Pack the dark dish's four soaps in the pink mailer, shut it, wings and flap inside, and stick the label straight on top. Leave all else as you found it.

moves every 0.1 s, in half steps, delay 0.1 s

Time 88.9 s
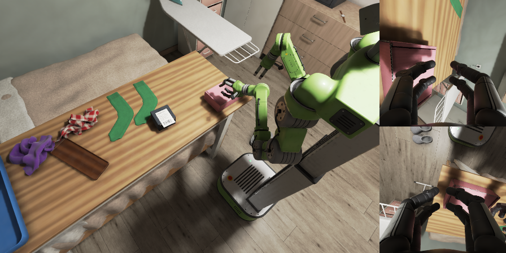C558 R619711483489599512445504416012t518486647i518514647m482514647r482486646e671687424 L563722459435549557462413531028t518522646i518478646m482478647r482522647e602711351

R510490517503496500500 L500498483513496519500
hold
R501498498
hold
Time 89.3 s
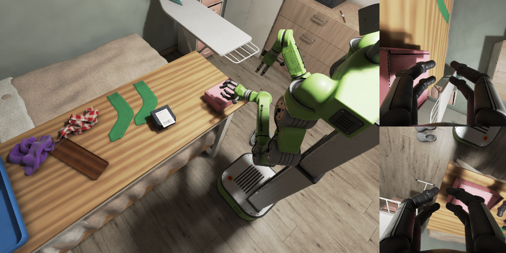C558 R621710487489598513448506415012t518486647i518514647m482514647r482486646e670686426 L563721456428537559471407523028t518522646i518478646m482478647r482522647e601713344

hold
B499504499
B498511498
B496519496
B495526495
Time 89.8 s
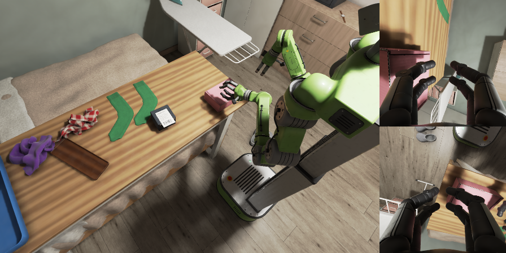C558 R621710486489599513447505415012t518486647i518514647m482514647r482486646e669686425 L562721456428537559472407524028t518522646i518478646m482478647r482522647e599713342

B493533493
B492540492
B491546490
B490551489
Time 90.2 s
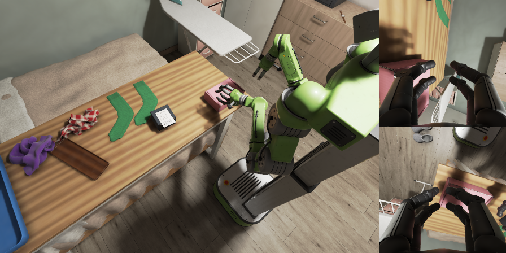C558 R614710475489598514446506416012t518486647i518514647m482514647r482486646e661686413 L555721446429537561472407524028t518522646i518478646m482478647r482522647e590713332

B489556488
B488560488
B487563487
B487565487
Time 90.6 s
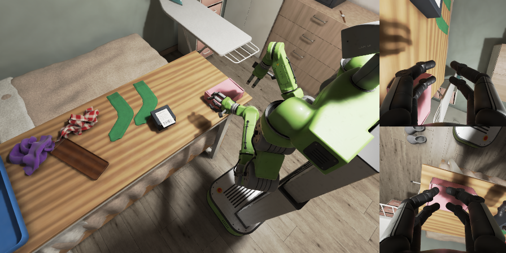C558 R602710458490598514443506418012t518486647i518514647m482514647r482486646e646686394 L542721431432537563473407525028t518522646i518478646m482478647r482522647e573713316

B487566486
B487567486
B487566486
B488564487
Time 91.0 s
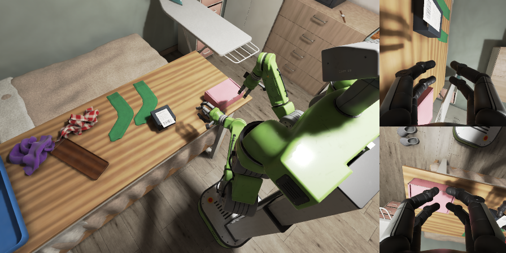C558 R586709438490598514439506421012t518486647i518514647m482514647r482486646e629686372 L525721413434537566474407526028t518522646i518478646m482478647r482522647e552713297

B488561487
B488558488
B489554489
B490549490
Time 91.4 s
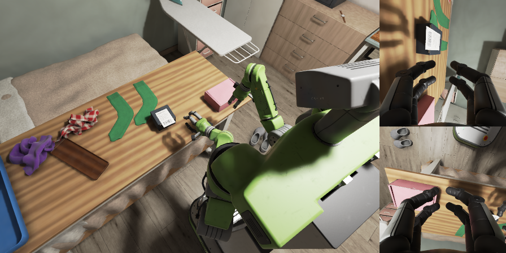C558 R571709419491598515436506423012t518486647i518514647m482514647r482486646e611686352 L509721397437537568475407527028t518522646i518478646m482478647r482522647e531713280

B492543491
B493537492
B494531493
B495523495
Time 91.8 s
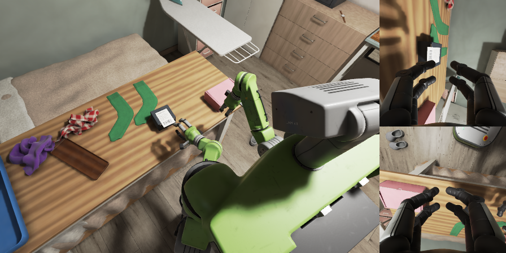C558 R559709406492598515434506425012t518486647i518514647m482514647r482486646e598686338 L497721385439537570475407528028t518522646i518478646m482478647r482522647e516713269

B497515497
B498508499
hold
hold
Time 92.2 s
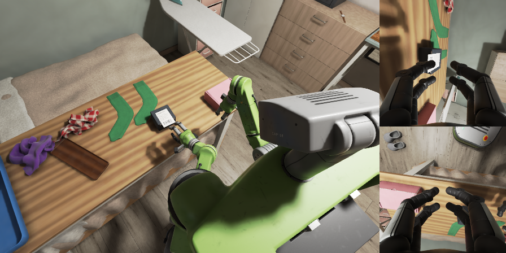C558 R555709401492598515433506426012t518486647i518514647m482514647r482486646e593686333 L492721381440537571476407528028t518522646i518478646m482478647r482522647e510713264

hold
hold
hold
L498502499
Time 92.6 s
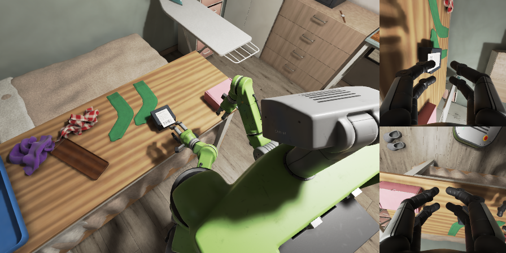C558 R556710402491598515433506426012t518486647i518514647m482514647r482486646e593686333 L493721382440537571476407528028t518522646i518478646m482478647r482522647e510713264

L498518510502506501500
L497536525502512501500
L494550533502514501500
L494554537503516502500
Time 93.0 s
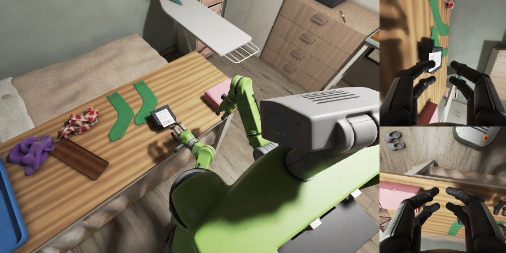C558 R555709401492598515433506426012t518486647i518514647m482514647r482486646e593686333 L492725385443536573477407528028t518522646i518478646m482478647r482522647e511713264

L494546530503514502500
L496534519502512501500
L499518509
hold
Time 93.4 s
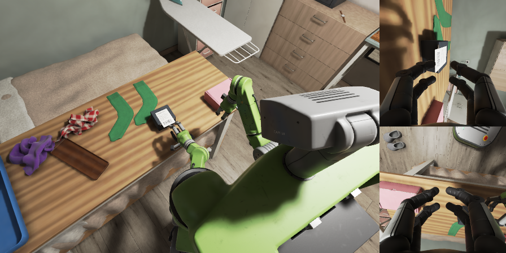C558 R555710402492598515433506426012t518486647i518514647m482514647r482486646e593686333 L491734391449534579481406529028t518522646i518478646m482478647r482522647e512715266

hold
L492518511505500503500t500498500i500503500m500503500r500497500
L487538525508502506500i500503499m500503499r500497499
L484546530509502504500t500494498i500509497m500510497r500490497
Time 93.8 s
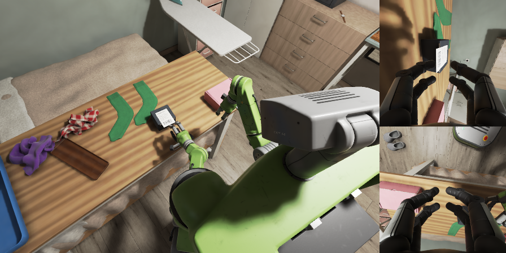C558 R555709401492598515433506426012t518486647i518514647m482514647r482486646e593686333 L490737393450533580483405528027t518522646i518478646m482479647r482522647e512716267

L483542532509502504500t500499500i500500501m500501500r500499500
L484528530t500496499i500506499m500506499r500494499
L486512527503502502500t500501501i500498501m500498501r500502501
L483502525t500498500i500504499m500504499r500496499
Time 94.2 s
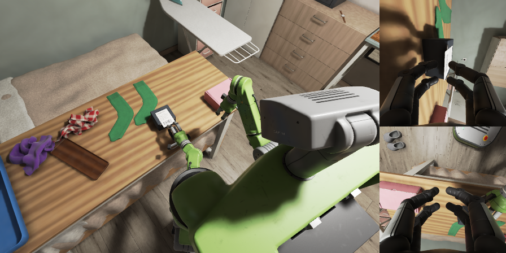C558 R555710402492598515433506426012t518486647i518514647m482514647r482486646e593686333 L487746401450527582486404523019t518518646i518483646m482484646r482516646e513718273

L484500523t500501501i500498501m500497501r500503501
L491498513i500498501
hold
hold
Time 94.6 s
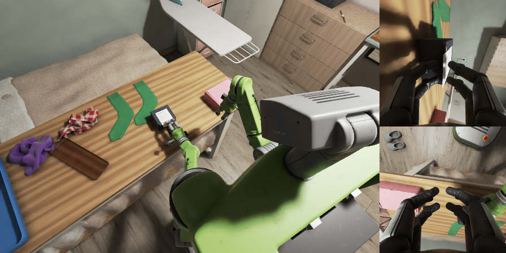C558 R555710402492598515433506426012t518486647i518514647m482514647r482486646e593686333 L484746405450526583487403522018t518518646i518483646m482484646r482516646e513718277

hold
Lt500495500i500505500m500504500r500496500
hold
Lt500495500i500505500m500504500r500496500
Lt500495500i500505500m500504500r500496500
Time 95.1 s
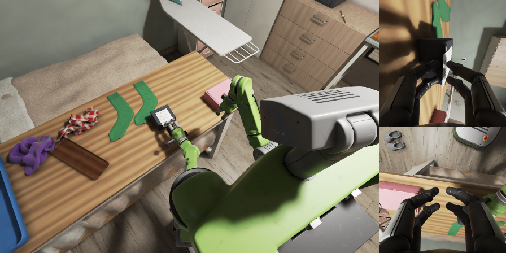C558 R555710402492598515433506426012t518486647i518514647m482514647r482486646e593686333 L484746405450526583487403522011t518514647i518486647m482486646r482514646e513718277

Lt500495500i500505500m500504500r500496500
Lt500495500i500505500m500504500r500495500
Lt500500499i500505500m500504500r500495500
Lt500501499i500505500m500504500r500495500
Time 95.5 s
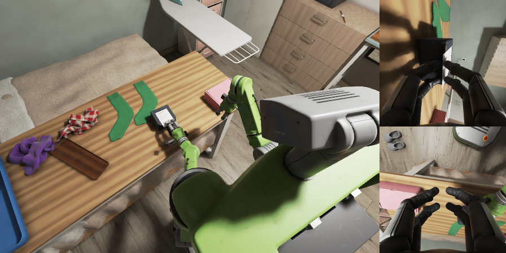C558 R555710402492598515433506426012t518486647i518514647m482514647r482486646e593686333 L484746405450526583487403522002t518509647i518492647m482490646r482510647e513718277

Lt500501500m500504500r500499500
Li500501499m500502500r500499499
Lt500495498i500507496m500506497r500491496
Lt500490495i500514492m500512493r500483492
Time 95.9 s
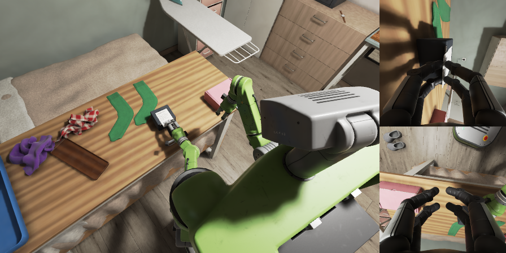C558 R555710402492598515433506426012t518486647i518514647m482514647r482486646e593686333 L484746405450526583487403522000t518510647i518495647m482494646r482509647e513718277

Lt500487493i500518490m500517490r500479489
L506488492m500516492r500480490
L511468481t500489495m500515492
L519454469
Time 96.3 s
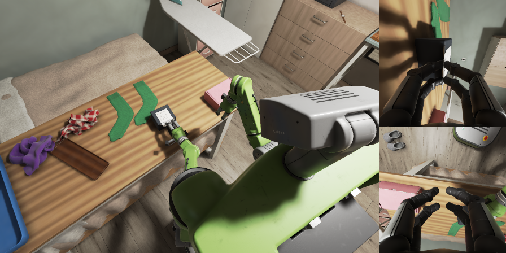C558 R555710402492599515433506426012t518486647i518514647m482514647r482486646e593686333 L484744405450526583486403522000t518508645i518497645m482496645r482507646e513718277

L520444465500498500500
L521444463498496499500
L527446458497494498500
L532446451495492497500
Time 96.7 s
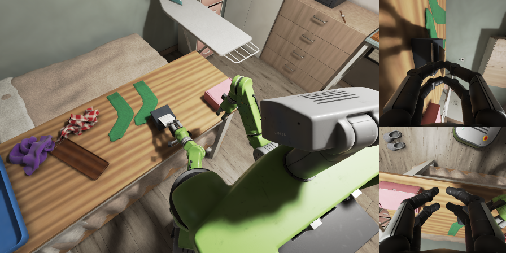C558 R556709401492598515433506426012t518486647i518514647m482514647r482486646e593686333 L489733397449527582485404523000t518508645i518497645m482495645r482507646e512716270

L533446445493490495500
L531452449493490495500
L526462460495492497500
L516476474497494498500
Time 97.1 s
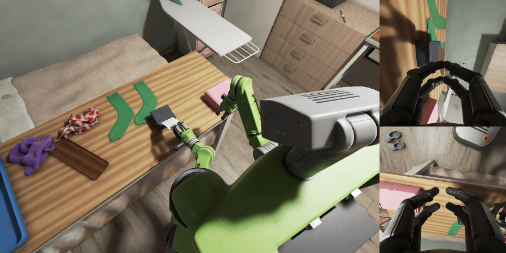C558 R555710402492598515433506426012t518486647i518514647m482514647r482486646e593686333 L495723386445533577481406526000t518508645i518497645m482495645r482507646e511714264

L505490489
L501496498
L500498500500500500500
hold
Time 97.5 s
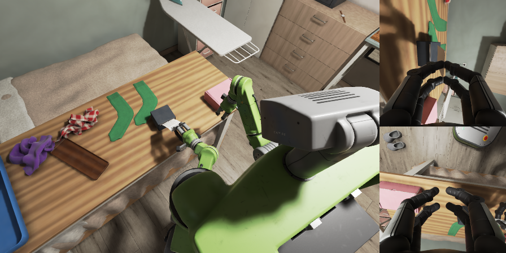C558 R555710402492598515433506426012t518486647i518514647m482514647r482486646e593686333 L497721384444534576480406527000t518508645i518497645m482495645r482507646e510713264

hold
B500498500
B501494501
B502487503
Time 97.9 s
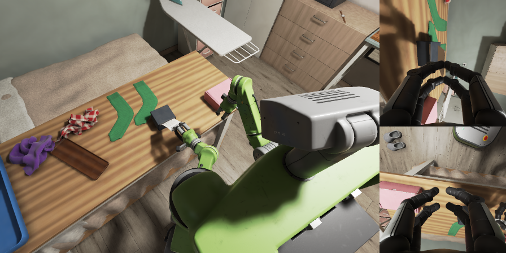C558 R556709402492598515433506426012t518486647i518514647m482514647r482486646e593686333 L497721384444534576479406527000t518508645i518497645m482495645r482507646e510713264

B503480504
B504473505
B505467506
B506461507
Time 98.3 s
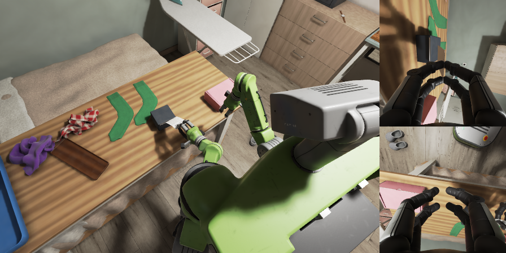C558 R561709407492598515434506425012t518486647i518514647m482514647r482486646e599686339 L503721389443534575479406527000t518508645i518497645m482495645r482507646e517713268

B507456508
B508451509
B509446510
B510443510
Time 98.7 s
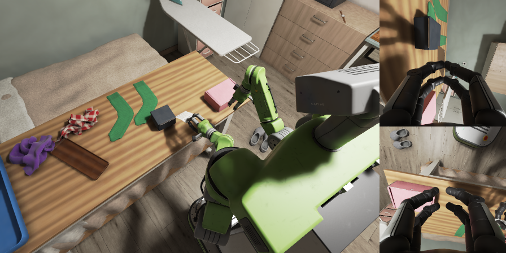C558 R574709420491598515436506423012t518486647i518514647m482514647r482486646e612686351 L516721400441534573478406526000t518508645i518497645m482495645r482507646e532713279

B510440511
B510437512
B510436512
B511435512
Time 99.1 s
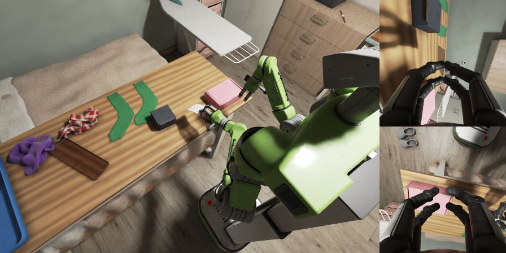C558 R591709437491598515439506421012t518486647i518514647m482514647r482486646e630686369 L533721415439534571477406526000t518508645i518497645m482495645r482507646e553713294

B511435512
B511435512
B510437512
B510438512
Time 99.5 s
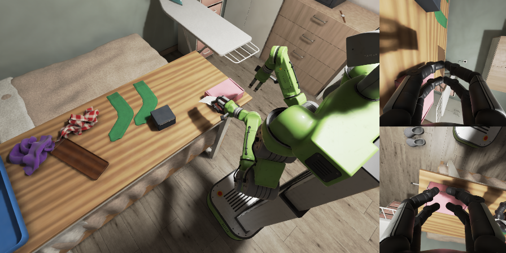C558 R608710456490598514442506419012t518486647i518514647m482514647r482486646e650686389 L551721432436534569477406525000t518508645i518497645m482495645r482507646e575713312

B510441511
B509445510
B508449509
B507453508
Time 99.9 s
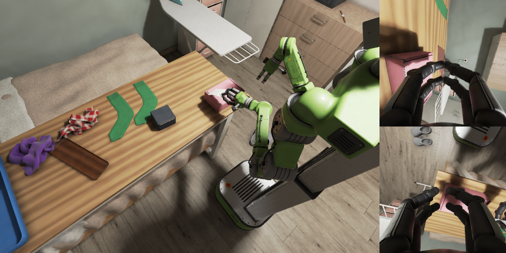C558 R622710473489598514445505417012t518486647i518514647m482514647r482486646e666686408 L566721447434534567476406524000t518508645i518497645m482495645r482507646e594713328

B507458508
B506464507
B505470506
B503477504
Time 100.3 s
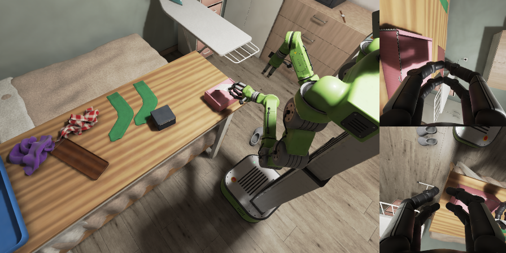C558 R632710485489598513446506416012t518486647i518514647m482514647r482486646e678686422 L576721458432534565475406524000t518508645i518497645m482495645r482507646e608713340

B502484503
B502490502
hold
hold
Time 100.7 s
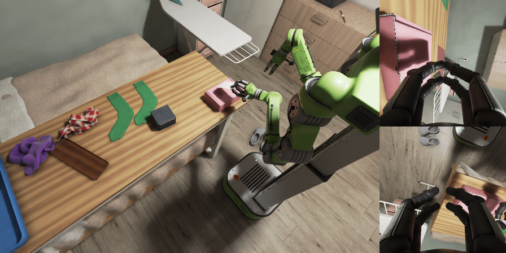C558 R635710489489598513447506415012t518486647i518514647m482514647r482486646e683686428 L580721462432534565475406523000t518508645i518497645m482495645r482507646e613713346

hold
hold
Lt500490496m500516491r500481490
hold
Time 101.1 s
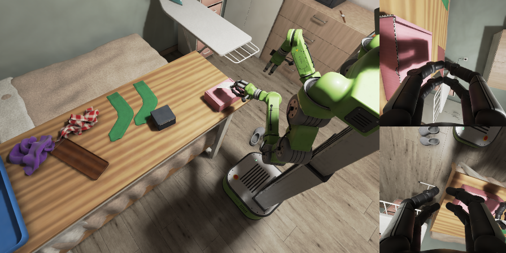C558 R634709489489598514447506415012t518486647i518514647m482514647r482486646e683686428 L579721462432534565475406523000t518508645i518497645m482495645r482507646e613713346

hold
hold
hold
R473504496500504500500t500497499i500503500m500504500r500497500 L498516510501508498500
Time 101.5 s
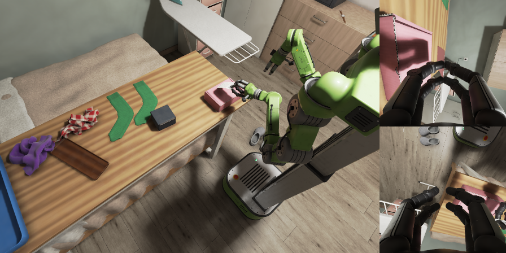C558 R634710489489598513447506415012t518486647i518514647m482514647r482486646e683686428 L579721462432534565475406523000t518508646i518497645m482496645r482507646e613713346

R445512495498508499500t500491499i500509500m500509500r500491500 L494534523502516497500
R420520495497510500500t500492500 L493540524502520497500
R403524496497512500500 L495538521502518497500
R393524493497514500500e438500530 L498530513
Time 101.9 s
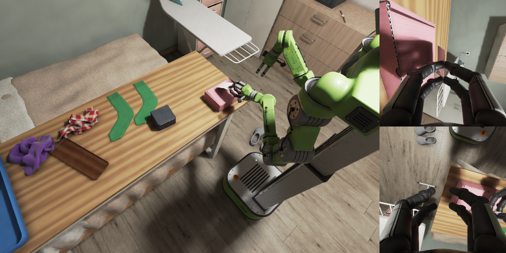C558 R621713489491599512442505419028t518478647i518521647m482521647r482479646e677687432 L578728467440535572476406525000t518508646i518497645m482496645r482507646e614714345

R391524492496516502500e437490524 L500524503501504498500
R394524492498516503500e431498525 L502518497500502497500e500502497
R394522492498514503500 L505516493495502497500
R391522492498514503500 L506514492492502494500
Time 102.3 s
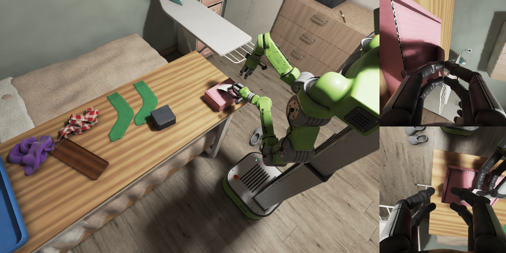C558 R598719488493599510433503426030t518477647i518523647m482523647r482477646e662686439 L578733468443536574475407526000t518508646i518497645m482496645r482507646e615714345

R391524492498516503500 L506516492490500490500
R393526493498516503500 L506516492488500489500
R397526494498514503500 L506514495485500490500
R417536493499510504500 L506514495485500490500
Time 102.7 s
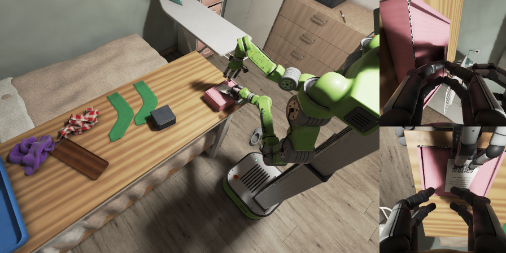C558 R574725487495599509425502434030t518477647i518523647m482523647r482477646e644685444 L579737466446545571469411533000t518508646i518497645m482496645r482507646e615714345

R442550496499508504500 L505512496490500490500
R472558495
R494556498
R503544500
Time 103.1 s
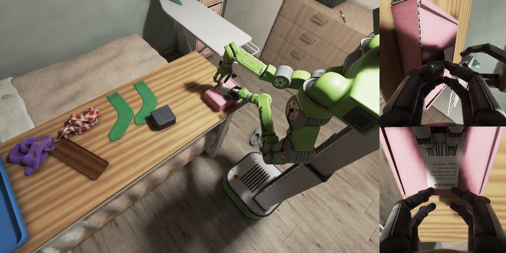C558 R563734486495600508422501438030t518477647i518523647m482523647r482477646e635683446 L580739466448553567464415539000t518508646i518497645m482496645r482507646e615713346

R504528501
R503520500
R503518500
R501510498
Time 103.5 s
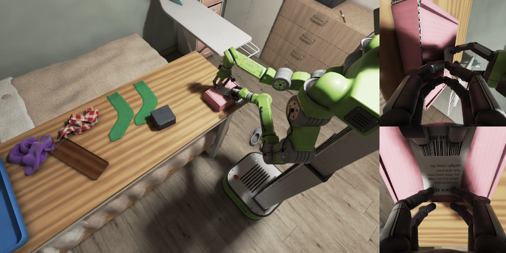C558 R563742486494599508422500437030t518477647i518523646m482523647r482477646e636687446 L580739466448553567464415539000t518508646i518497645m482496645r482507646e615713347

hold
hold
R503510500 L500498500t500495497i500508496m500508496r500490495
R503512500 L500494500t500501500i500501500m500501500r500499500
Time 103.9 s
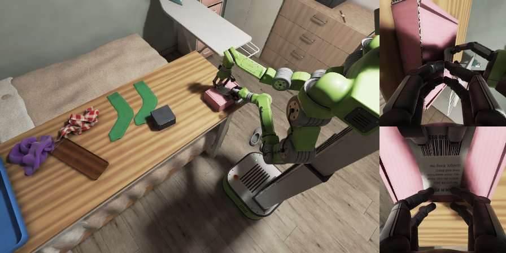C558 R563742486493599508422500437030t519477647i518522646m482523647r482477646e636687446 L580739466448552568464415539000t518508646i518497645m482495645r482507646e615713347

Ri500501501 L499492502i500499500m500499500r500501500
L499494502t500501500i500499500m500498500r500502500
L499494502t500502500i500498500m500498500r500502500
L500494500t500503500i500498500m500497500r500503500
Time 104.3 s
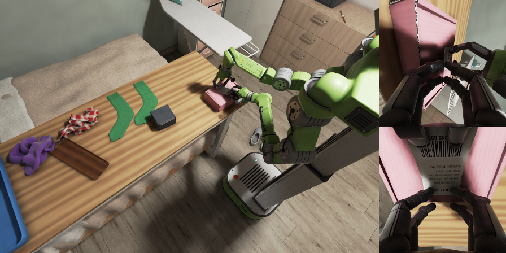C558 R563742486493599508422500437030t519477647i518522646m482523647r482477646e635687446 L580738466448553568464415539000t518510646i518495646m482494645r482508646e615713347

Ri500502501 L502496497t500505500i500492500m500493500r500505500
L505496496t500503500m500492501r500505500
L505496496i500493501m500493501
L505496496498502499500m500495500
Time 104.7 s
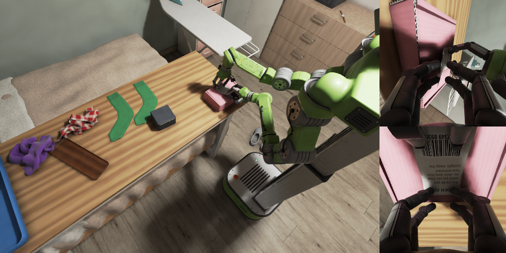C558 R563742486494599508422500437030t519477647i518522646m482523647r482477646e635687446 L580737466448552567465415539011t518514646i518488646m482485647r482513646e615713347

L506496495t500501501
Rt499501500i500503501 L506496495500500500500
L506496495m500501499
L509496494m500503499
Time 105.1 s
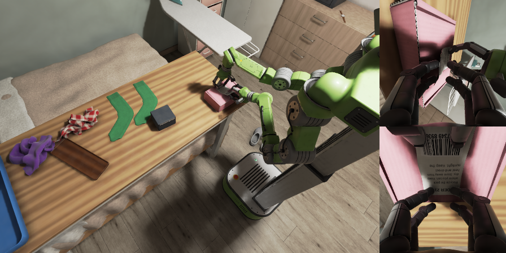C558 R563742486494599508422500437030t519477646i518522646m482523647r482477646e635687446 L580737465448553567465415539014t518515647i518485647m482480648r482515646e615713347

Ri500503502 L509496494m500504498
L509496494m500504498
Ri500504502 L509496491m500504498
L509496491m500504498
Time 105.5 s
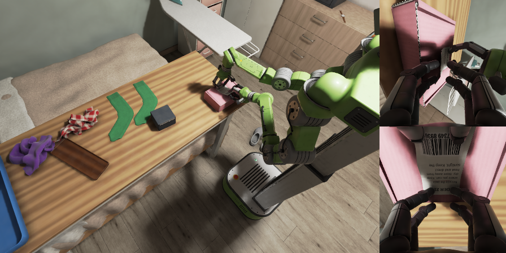C558 R563742486494599508422500437029t518477646i518522646m482523647r482477646e635687446 L581737465448553567465415539014t518515647i518485647m482482647r482515646e615713346

L510494492m500504498
Ri500505502 L510494492m500504498
Rt500499501 L510494492m500504498
L510494492
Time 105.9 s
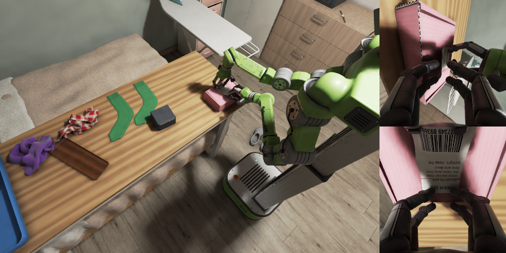C558 R563742486493599508422499437028t518478646i518522646m482523647r482477646e636687446 L582736463448553567465415539014t518515647i518485647m482484647r482515646e615712345

Rt500498501i500506502 L511492491m500504498
Rt500498501 L512492489m500505497
hold
Ri500506502 Lm500503498
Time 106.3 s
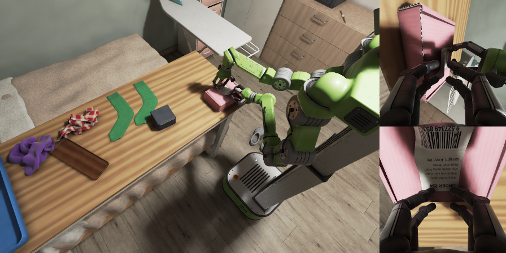C558 R563742486493599508422500437029t518478647i518523647m482523647r482477646e636687446 L583735462448553567465415539014t518515647i518485647m482487646r482515646e614712344

Lm500498501
Rt500497501 Lm500497502
hold
hold
